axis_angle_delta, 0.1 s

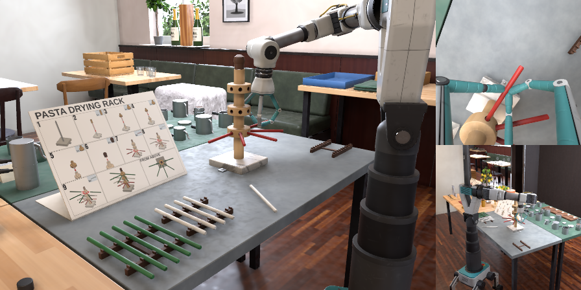R 414 -344 97, 5 -4 -100, -90 42 -6, 4, tips 0 -14 167, 4 4 167, -4 4 167. Base. Camera 172 1029 470, 27 -92 -29, -96 -28 -1

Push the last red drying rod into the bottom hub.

position: 0.3 0.6 0.0; gripper: 0.0; thumb: 0.0 0.8 -0.4; index: -0.8 -0.6 -0.5; middle: 0.8 -0.5 -0.5
base: 0.0 0.0 0.0
